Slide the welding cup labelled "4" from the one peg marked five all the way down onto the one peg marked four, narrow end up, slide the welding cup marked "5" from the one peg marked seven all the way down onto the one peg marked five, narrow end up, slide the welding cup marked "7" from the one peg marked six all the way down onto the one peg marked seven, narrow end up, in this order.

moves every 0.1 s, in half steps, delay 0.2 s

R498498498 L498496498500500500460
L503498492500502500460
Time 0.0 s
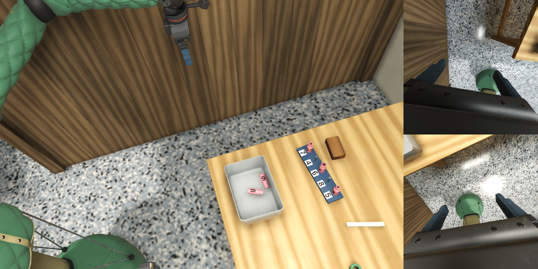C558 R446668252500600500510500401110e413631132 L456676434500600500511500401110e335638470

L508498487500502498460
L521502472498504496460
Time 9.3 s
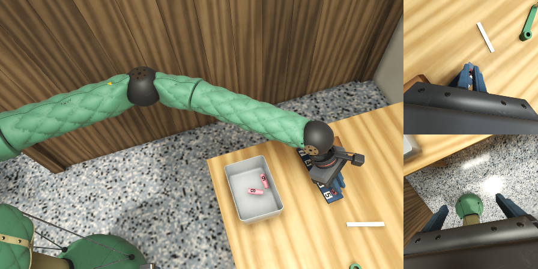C558 R446668252500600500510500401110e413630132 L559725326537587467434500425009e422666394

hold
hold
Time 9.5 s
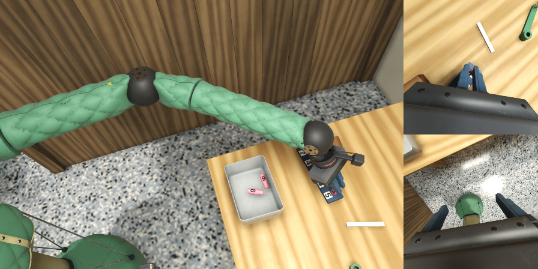C558 R446668252500600500510500401110e413630132 L559725326537587467434500425009e422666394

L498488502
L498476502
L498452502498498498500
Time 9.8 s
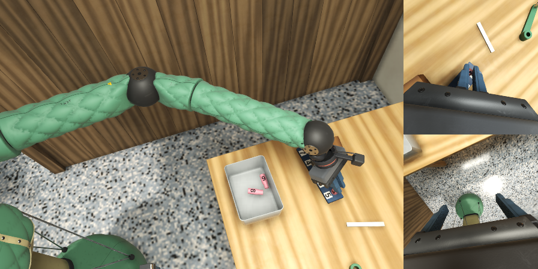C558 R446668252500600500510500401110e413630132 L559725326537587467434500425009e422666394

R496496502 L496438504
L492436515
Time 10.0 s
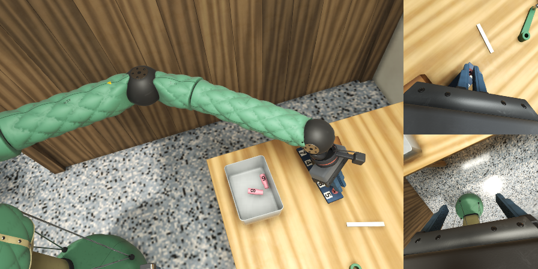C558 R446668252500600500510500401110e413630132 L560723326537587467434500425009e422665394

L489444531e500482504
L482464556e489490523
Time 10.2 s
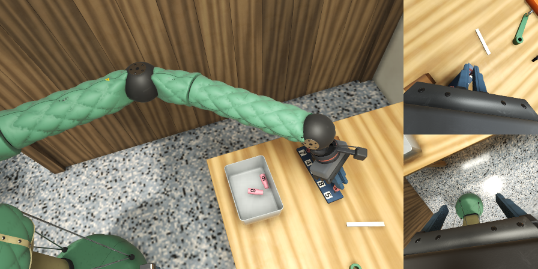C558 R446668252500600500510500401110e413630132 L559715327538586467434500425009e421661397

L474484574e484504534
L470496589e473514545
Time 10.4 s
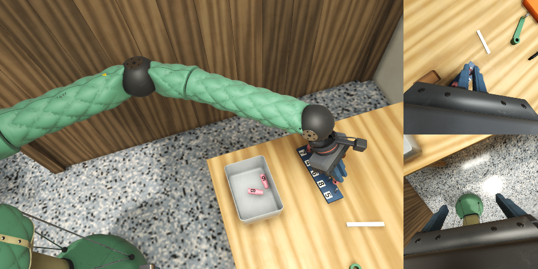C558 R446668252500600500510500401110e413630132 L557710332538586467434500425009e419659401

L468498587e477512542
L472506575
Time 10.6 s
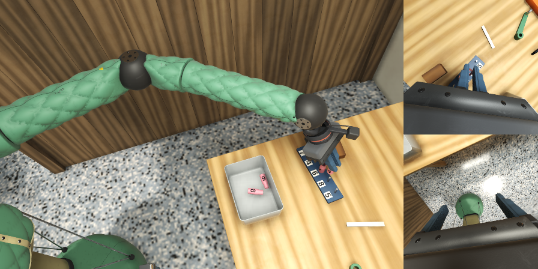C558 R446668252500600500510500401110e413630132 L555710341538586467434500424009e415659408

L480514554
L489520531
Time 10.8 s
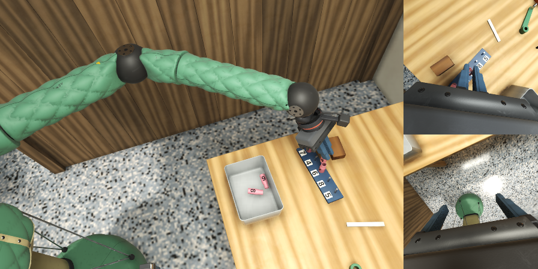C558 R446668252500600500510500401110e413630131 L552711348538586467434500425009e413659412

L494524515
R498498500 L496516504
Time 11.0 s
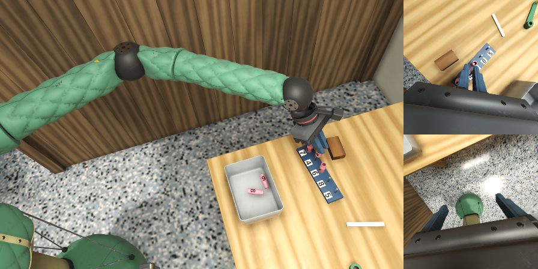C558 R446668252500600500510500401110e413630131 L550713353538586467434500425009e410661416

L496506502
hold
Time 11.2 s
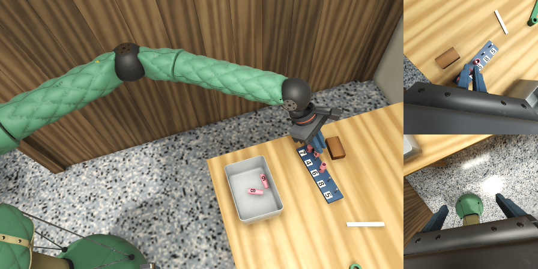C558 R446668252500600500510500401110e413630132 L550716354538586467434500425009e410662417

hold
L498496500
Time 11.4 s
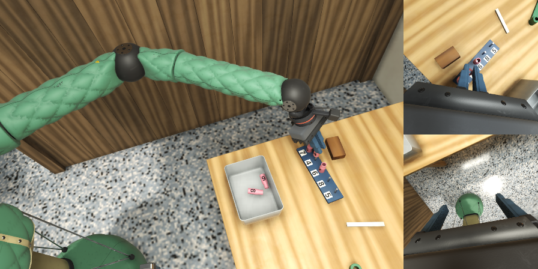C558 R446668252500600500510500401110e413630132 L550716354538586467434500425009e409662417

hold
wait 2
R498496502
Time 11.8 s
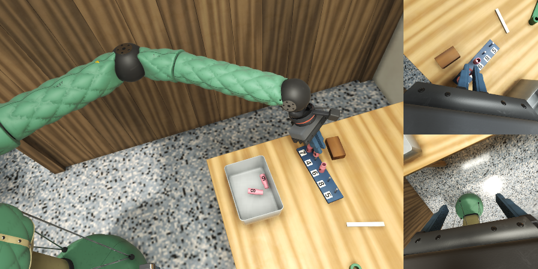C558 R446668252500600500510500401110e413630131 L550716354538586467434500425009e409662417

L498496498
hold
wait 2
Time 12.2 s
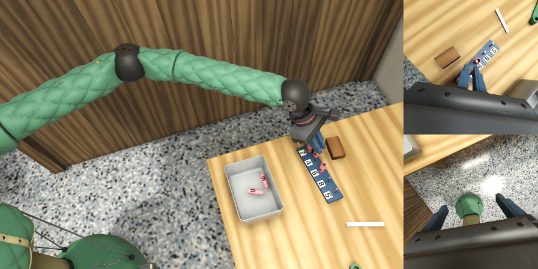C558 R446668252500600500510500401110e413630132 L550716354538586467434500425009e410662417

L496498502
L496502502
L496506500
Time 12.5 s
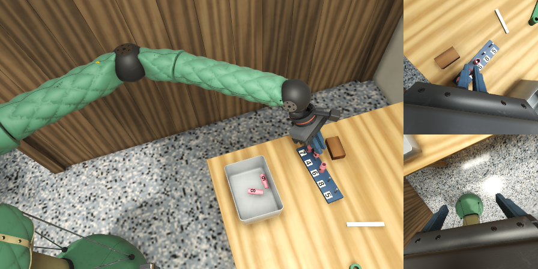C558 R446668252500600500510500401110e413630132 L550716353538586467434500425009e410663417

L498506500
L498508500
